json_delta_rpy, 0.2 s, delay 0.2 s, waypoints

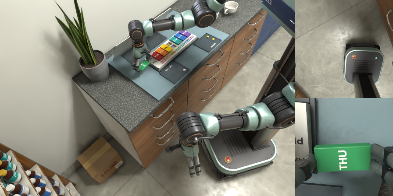R 573 -323 74, 0 0 -100, 78 62 0, 67, tips 0 -43 146, 12 41 147, -12 41 147. L 523 242 124, 0 0 -100, 0 -100 0, 126, tips 0 75 145, 12 -74 147, -12 -74 147. Base. Camera 641 493 918, -4 -57 -82, -96 24 -13

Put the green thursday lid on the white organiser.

{"right": {"position": {"x": -37.5, "y": -23.3, "z": 10.3}, "rotation": {"roll": 0.2, "pitch": 0.3, "yaw": 16.2}, "grip": 0.42, "thumb": {"thumb_x": 0.0, "thumb_y": 14.8, "thumb_z": -1.3}, "index": {"index_x": 0.0, "index_y": -11.8, "index_z": -1.0}, "middle": {"middle_x": 0.0, "middle_y": -11.9, "middle_z": -1.0}}, "left": {"position": {"x": 0.4, "y": -1.1, "z": -0.4}, "rotation": {"roll": 0.1, "pitch": 0.0, "yaw": 0.0}}, "base": {"forward": -0.6, "left": -0.5, "turn_left": 0.0}}
